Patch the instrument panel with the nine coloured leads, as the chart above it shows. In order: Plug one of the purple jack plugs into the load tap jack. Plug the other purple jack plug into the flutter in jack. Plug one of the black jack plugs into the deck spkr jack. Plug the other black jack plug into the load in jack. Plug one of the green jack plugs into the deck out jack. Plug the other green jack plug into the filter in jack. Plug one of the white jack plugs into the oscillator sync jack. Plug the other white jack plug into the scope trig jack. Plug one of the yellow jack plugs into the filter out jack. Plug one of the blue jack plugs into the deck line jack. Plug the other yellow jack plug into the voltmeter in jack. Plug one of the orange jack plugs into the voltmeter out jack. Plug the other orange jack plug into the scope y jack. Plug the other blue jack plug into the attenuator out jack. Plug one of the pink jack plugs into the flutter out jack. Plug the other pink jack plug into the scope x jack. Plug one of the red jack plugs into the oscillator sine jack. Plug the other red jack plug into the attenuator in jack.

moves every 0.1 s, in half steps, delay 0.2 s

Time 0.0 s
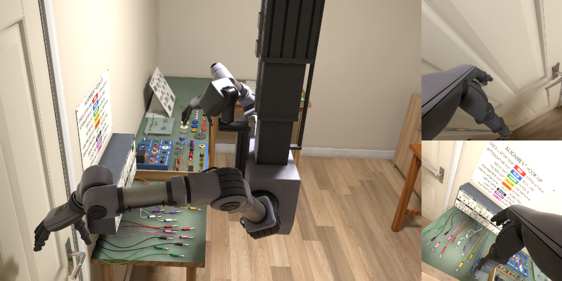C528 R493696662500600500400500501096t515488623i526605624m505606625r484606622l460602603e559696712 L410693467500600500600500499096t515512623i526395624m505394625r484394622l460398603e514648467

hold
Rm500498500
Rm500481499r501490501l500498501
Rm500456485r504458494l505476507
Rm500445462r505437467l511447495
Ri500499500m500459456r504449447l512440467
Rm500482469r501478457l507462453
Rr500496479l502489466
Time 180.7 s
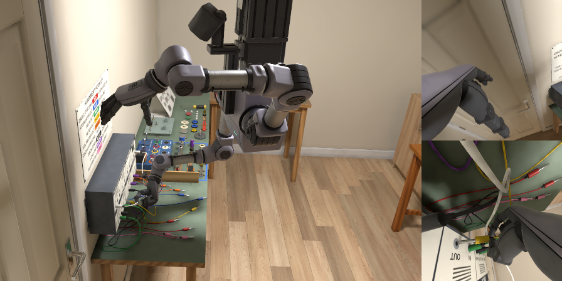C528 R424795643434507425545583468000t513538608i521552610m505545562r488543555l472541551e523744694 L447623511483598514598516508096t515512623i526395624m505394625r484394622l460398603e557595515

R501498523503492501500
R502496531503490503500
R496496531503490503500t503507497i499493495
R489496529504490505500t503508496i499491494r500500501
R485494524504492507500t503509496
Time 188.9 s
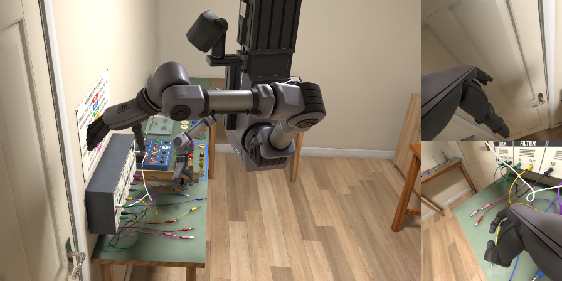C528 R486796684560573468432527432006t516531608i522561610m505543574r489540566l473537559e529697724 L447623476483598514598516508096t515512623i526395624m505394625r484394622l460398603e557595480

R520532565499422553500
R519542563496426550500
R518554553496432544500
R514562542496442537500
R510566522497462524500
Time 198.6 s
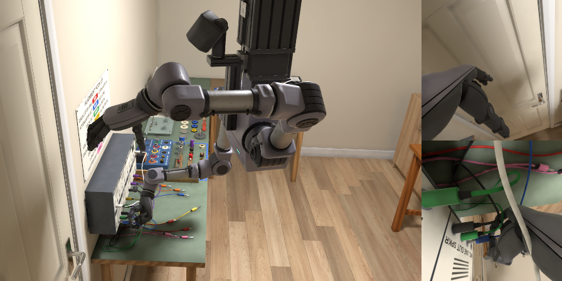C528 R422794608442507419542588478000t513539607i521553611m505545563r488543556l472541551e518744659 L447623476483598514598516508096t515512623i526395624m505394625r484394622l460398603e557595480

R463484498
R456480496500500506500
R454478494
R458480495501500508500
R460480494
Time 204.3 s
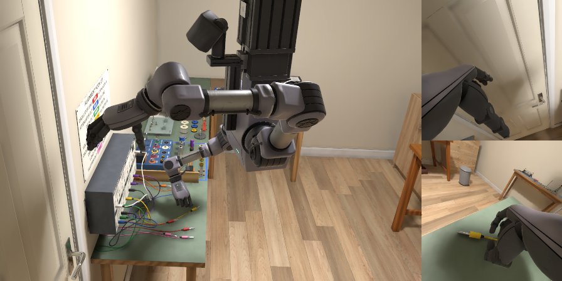C528 R483819678517598508540500408007t516531608i522561609m505544575r489540566l473538560e530731694 L447623476483598514598516508096t515512623i526395624m505394625r484394622l460398603e557595480

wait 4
R501500502
R499500503
R499500503
hold
hold
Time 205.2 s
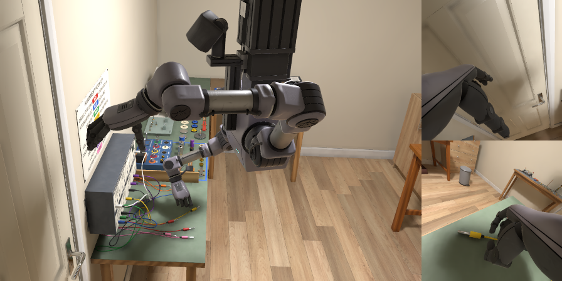C528 R482819678517598508540501408007t516531608i522561609m505544575r489540566l473538560e530731694 L447623476483598514598516508096t515512623i526395624m505394625r484394622l460398603e557595480

R509514497500498500500
R521528493500496500500
R524536490
R520538491500498500500
R511534494
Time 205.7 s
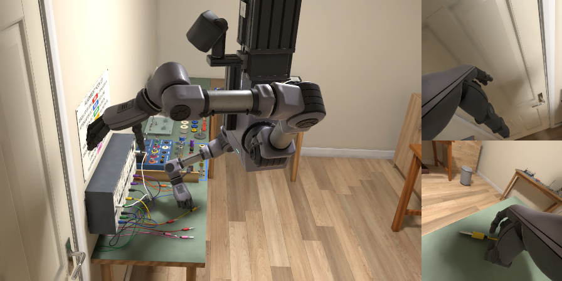C528 R486824677518598508541500409007t516531608i522561609m505544575r489540566l473538560e531733691 L447623476483598514598516508096t515512623i526395624m505394625r484394622l460398603e557595480

R503526497
R500514500
hold
hold
hold
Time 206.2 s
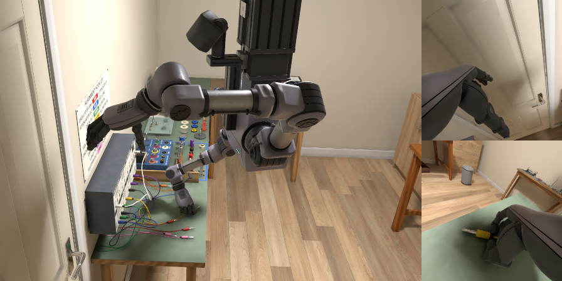C528 R487829676517598508542500409006t516532608i522561609m505544575r489540566l473538560e529735687 L447623476483598514598516508096t515512623i526395624m505394625r484394622l460398603e557595480

Rt500503501i500497501
R502502499500502500500t500505501i500496501
Ri500495500
R502504499500504500500i499495500
Rt499502500i499495500
R502502499499504498500i500498500
R502502499499504498500t500499500i500499499m500500499
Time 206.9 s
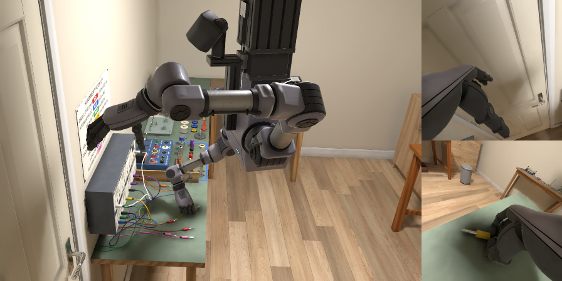C528 R487829676517598508540501408000t516536608i522555609m505544575r489540566l473538560e530735687 L447623477483598514598516508096t515512623i526395624m505394625r484394622l460398603e557595480

R500500500500504500500t501504498i500495497m500500497r500500498l500500498
R499480498502504499500t501508496i499491494r500500497
R497456499503508497500t501508496i499493495m500500497l500500497
R494444500507522489500t501505499i500495498m500500497r500500497
R489446499511540482500t501504499m500500497r500500497l500500498
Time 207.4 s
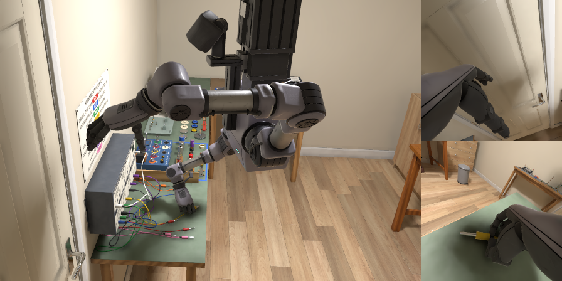C528 R487825676519598509536501407000t515537607i521553608m505544572r489540563l473538558e532733691 L447623476483598514598516508096t515512623i526395624m505394625r484394622l460398603e557595480

R486446496515554474500t501505499m500500497l500500498
R484446495515564468500t501507497i499493496m500500497r500500497l500500498
R482452496516568465500t502509496i500491495m500500497l500500498
R480456496515570463500t502510495i499490494m500500497r500501497l500501498
R480458496513568462500t502511495i499490494m500500497l500501498
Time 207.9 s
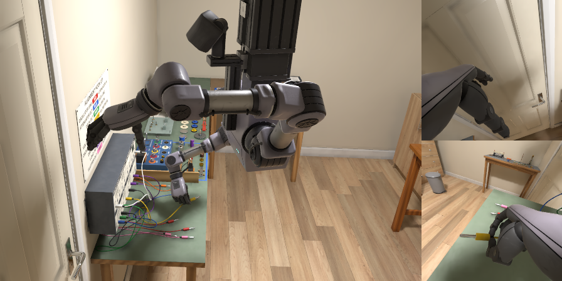C528 R484810675546589505489512401000t515537608i521553609m505544567r489540559l473538554e531726701 L447623476483598514598516508096t515512623i526395624m505394625r484394622l460398603e557595480

R478460497513568462500i499490494m500500497r500501498l500501498
R480464496510568461500t503511495m500501498r500501499l500501498
R479466494508568460500r500501499
R477466495508568460500
R477468495507568458500
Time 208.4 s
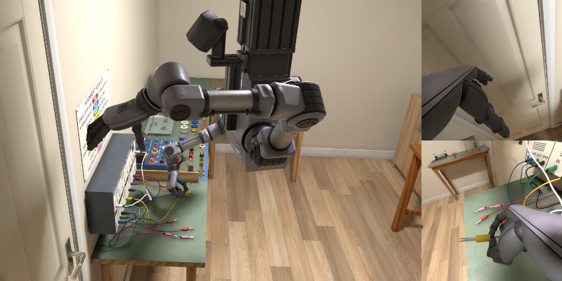C528 R480799673569569477442534426000t514538607i521552609m505545563r488542556l472540551e528718710 L447623476483598514598516508096t515512623i526395624m505394625r484394622l460398603e557595480

R477470495504568456500
R477472495502564457500
R477472495502564455500
R477472495501564453500
R477474493499564454500
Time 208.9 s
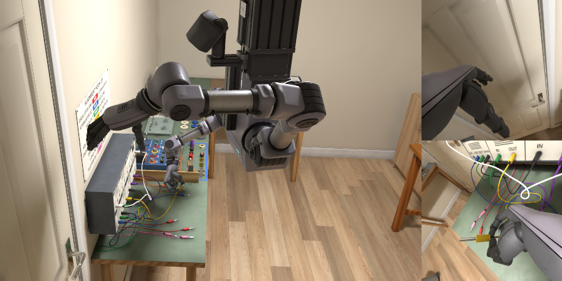C528 R473790670565543437429564470000t514538607i521552609m505545563r488542556l472540551e527709717 L447623476483598514598516508096t515512623i526395624m505394625r484394622l460398603e557595480

R474474492497562453500
R474474492494564451500t503510496r500501500l500501500
R472474492494562451500t503506498i500494497
R470476491492562450500t503504499i500495498m500500499
R467476490490560451500
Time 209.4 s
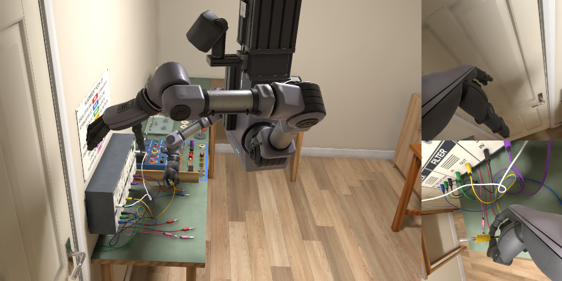C528 R465782667533518407457590502000t514538608i521552609m505545563r488543556l472540551e525700722 L447623476483598514598516508096t515512623i526395624m505394625r484394622l460398603e557595480

R467476490489560449500t502505498
R465476491489560447500
R461478490487558448500
R458478489484558446500
R454478490482556447500
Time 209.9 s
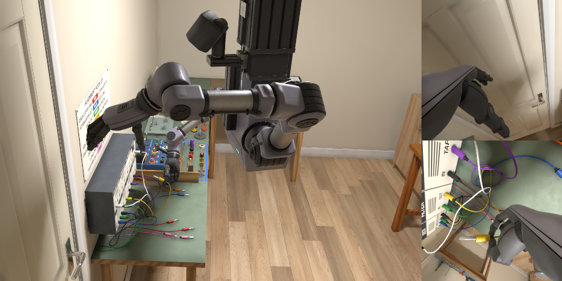C528 R454775664484504401505600503000t514537608i521553610m505545562r488543556l472541551e523694726 L447623476483598514598516508096t515512623i526395624m505394625r484394622l460398603e557595480

R448478490481554449500
R442482492483546455500
R439484493486534465500t502507497i499493496m500500501
R435488494491520480500t502506497
R440494497497510492500t502507497
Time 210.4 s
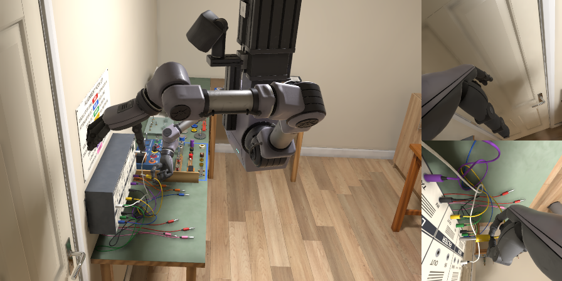C528 R439770662445506417542588479000t514537608i521553610m505545562r488543556l472541551e520696725 L447623476483598514598516508096t515512623i526395624m505394625r484394622l460398603e557595480

R466498499499502498500t503509496i500492495
R487500500t503507497
Rt502505498i499494497
hold
hold
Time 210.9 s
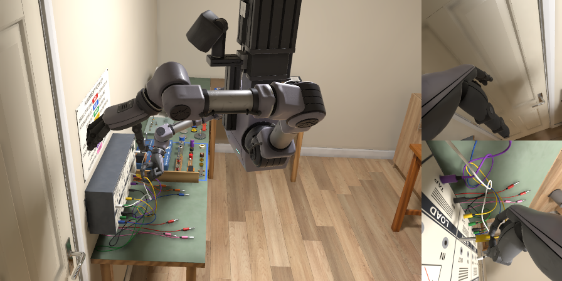C528 R430769661442507418545586476000t514537608i521552610m505545563r488543556l472541551e518703721 L447623476483598514598516508096t515512623i526395624m505394625r484394622l460398603e557595480

Rt502506497
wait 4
R489498497503504501500
R477498495506508504500
R475498496
R480500498
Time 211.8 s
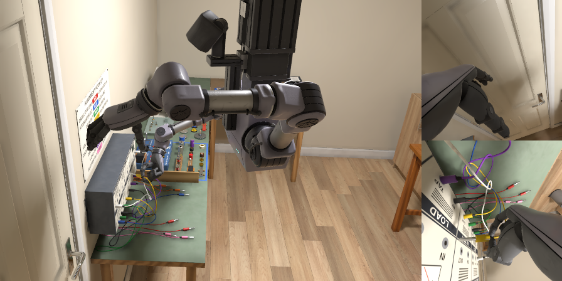C528 R429769661441508420543587476000t514537608i521552610m505545563r488543556l472541551e518704720 L447623476483598514598516508096t515512623i526395624m505394625r484394622l460398603e557595480

R485500501
R489500499
R491500499
R492500503
R496500512
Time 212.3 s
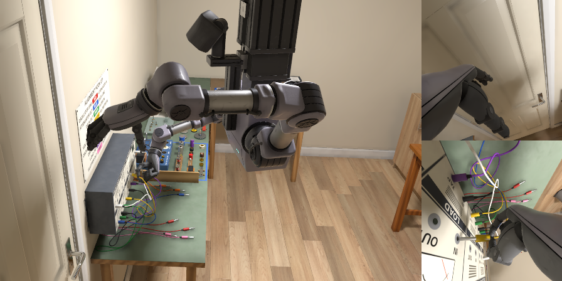C528 R424769661440508421542588477000t514537608i521552610m505545563r488543556l472541551e517708717 L447623476483598514598516508096t515512623i526395624m505394625r484394622l460398603e557595480

R501498523500498500500
R501496529500496500500
R497494530500496500500
R491494528500496500500t503507497i499492495
R487494523t503508496i499491494
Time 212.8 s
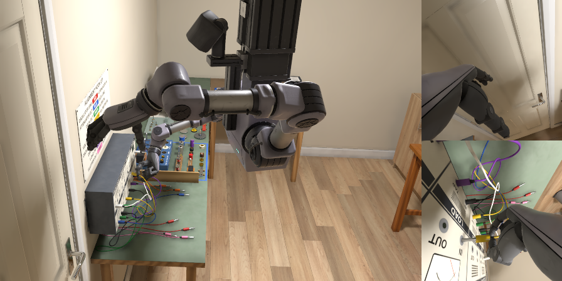C528 R424769665441508420542588477000t513538608i521553610m505545563r488543556l472541551e515704720 L447623476483598514598516508096t515512623i526395624m505394625r484394622l460398603e557595480

R489496512t503509496i499490493
R493498504t503510496i499488493
Rt504511495i499487491
hold
Ri499487491
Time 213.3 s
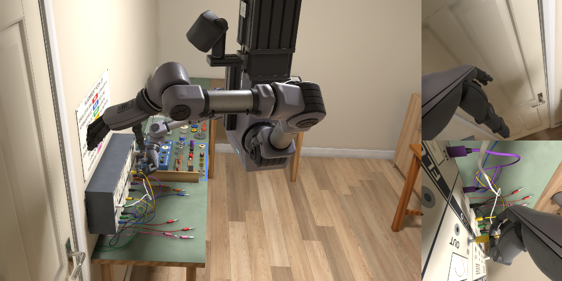C528 R423768669442508419543588478000t513539607i521553611m505545563r488543556l472541551e514704720 L447623476483598514598516508096t515512623i526395624m505394625r484394622l460398603e557595480

R494496500501498502500
R487496498
R478494499501500502500
R474492498
R472490497501500504500
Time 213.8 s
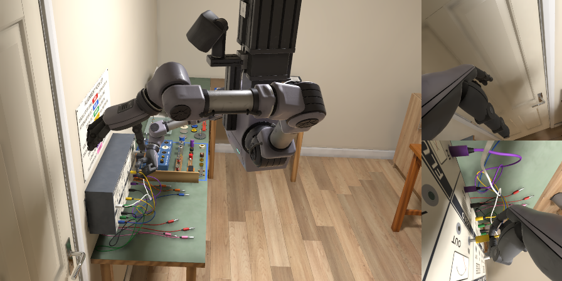C528 R422768669443508418543588478000t514539607i521553611m505545563r488543556l472541551e513705719 L447623476483598514598516508096t515512623i526395624m505394625r484394622l460398603e557595480

R469488496
R470488498499500504500
R469486496
R472488497
hold
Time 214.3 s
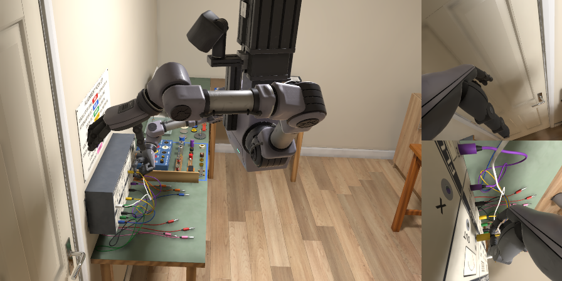C528 R418767668443507418542588478000t514542606i522555610m505545563r488543556l472541551e511708717 L448623476483598514598516508096t515512623i526395624m505394625r484394622l460398603e557595480

R483494499
R492500503501500502500
R499502504500500500500
R508504504
R507504502500500500500
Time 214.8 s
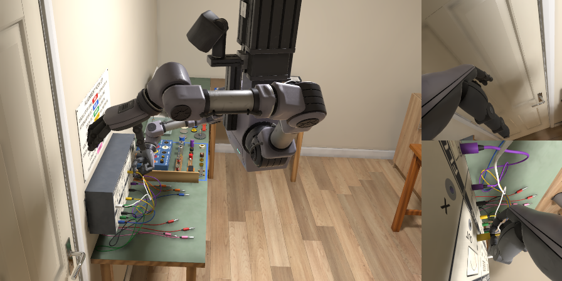C528 R418768669443507418542588478000t514541606i522555610m505545563r488543556l472541551e511707717 L447623476483598514598516508096t515512623i526395624m505394625r484394622l460398603e557595480

hold
hold
Rt503508496i499489492r500499501l500499500
R505500503t502502499i500496496m500499505r500498504l500498503
R508500504t501494501i500505498m500500506r500499506l500499505
R509500509t501492502i501508499m500498508r500498507l501498507
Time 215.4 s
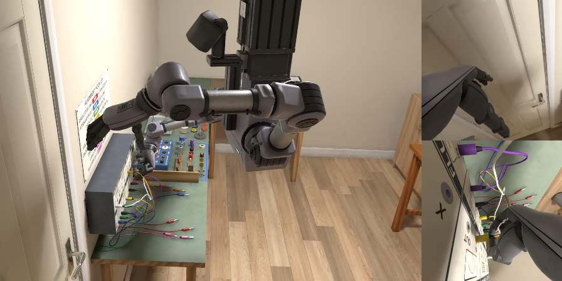C528 R419768669442507419542588478000t514539607i521554611m505544564r488542557l472540552e512707717 L447623476483598514598516508096t515512623i526395624m505394625r484394622l460398603e557595480

R513500519t501492501i501508499m500500508r500498507l500499506
R518500528t500496500
R542502526501498502500t500499500i500501500r500500502
R568508520504494507500
R578514512510480524500
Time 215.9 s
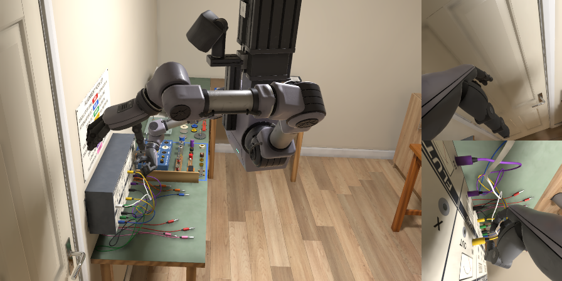C528 R424768674443507418542588478007t515531608i522562609m505544575r489540566l473538560e514700722 L447623476483598514598516508096t515512623i526395624m505394625r484394622l460398603e557595480

R571518506516464541500
R564520502520452554500
R561522499522444560500
R554522499521442563500
R549522496521442563500
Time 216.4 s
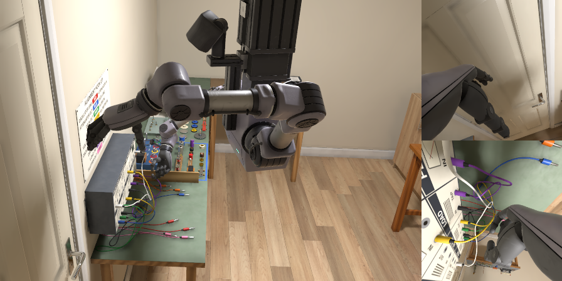C528 R443773675470503405509600500006t516531608i522562609m505544575r489540566l473538560e518690727 L447623476483598514598516508096t515512623i526395624m505394625r484394622l460398603e557595480

R547522495520442561500
R544524494520440561500
R542524492520440559500
R537522492519442557500
R533522491517446551500
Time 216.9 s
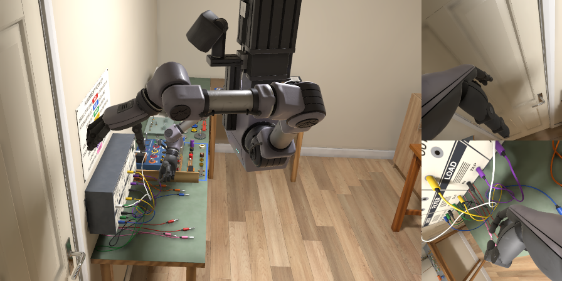C528 R458780674519518403452587507006t516531608i522562609m505544575r489540566l473538560e522694726 L447623476483598514598516508096t515512623i526395624m505394625r484394622l460398603e557595480

R529520492513452546500
R523514492510464535500
R517510494508472525500
R508506497504486513500
hold
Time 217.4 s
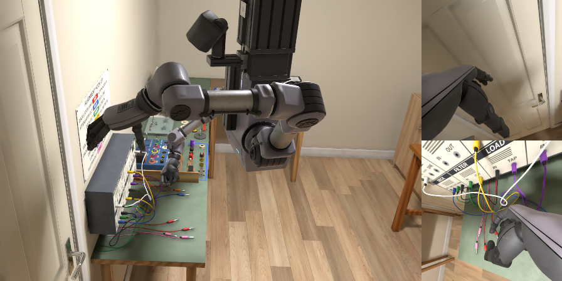C528 R466785672543540419423564491006t516531608i522562609m505544575r489540566l473538560e525696725 L447623476483598514598516508096t515512623i526395624m505394625r484394622l460398603e557595480

R501500502500500500500
hold
B500499500
B498493500
B495482500
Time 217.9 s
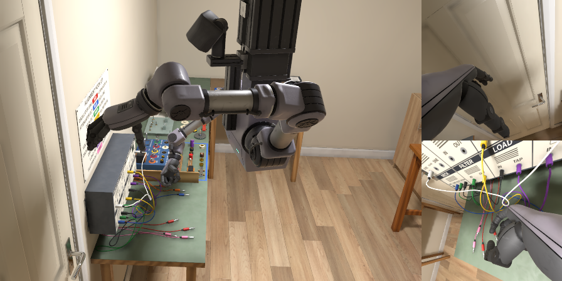C528 R466785673544541420422562489006t516531608i522562609m505544575r489540566l473538560e525696725 L447623477483598514598516508096t515512623i526395624m505394625r484394622l460398603e557595480

B492468500
R499498504 B489456500
B486447500
B484441500
B484439500
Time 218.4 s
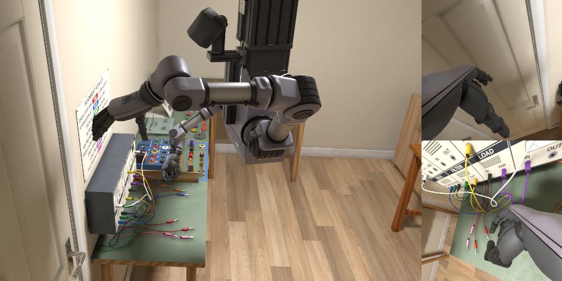C528 R466785691544541420422562489006t516531608i522562609m505544575r489540566l473538560e525696743 L447623495483598514598516508096t515512623i526395624m505394625r484394622l460398603e558595499

B484438501
B485442501
B487447500
B489458500
B492469500
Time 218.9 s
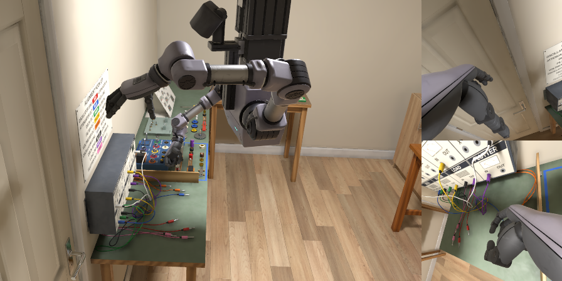C528 R467785724544541420422562490006t516531608i522562609m505544575r489540566l473538560e526696776 L448623528483598514598516508096t515512623i526395624m505394625r484394622l460398603e558595531

B495481500
hold
hold
hold
hold
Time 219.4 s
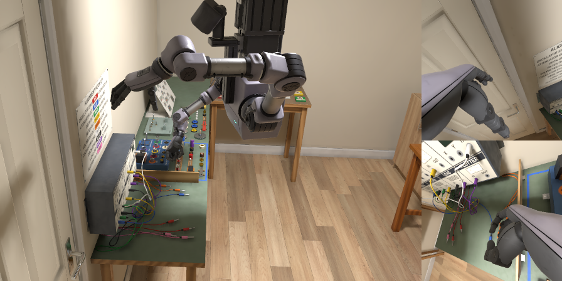C528 R467785733544541420422562489006t516531608i522562609m505544575r489540566l473538560e526696785 L448623537483598514598516508096t515512623i526395624m505394625r484394622l460398603e559595541

hold
hold
R506506498504486511500
R514514497506472525500
R523520492509456539500
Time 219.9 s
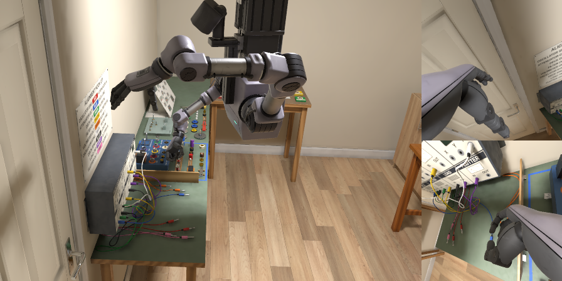C528 R467786733546544422421560487006t516531608i522562609m505544575r489540566l473538560e526697785 L448623537483598514598516508096t515512623i526395624m505394625r484394622l460398603e558595541

R530524488512446549500
R533530485516438554500
R536534482514434554500
R535538480514432554500
R534542480515430556500
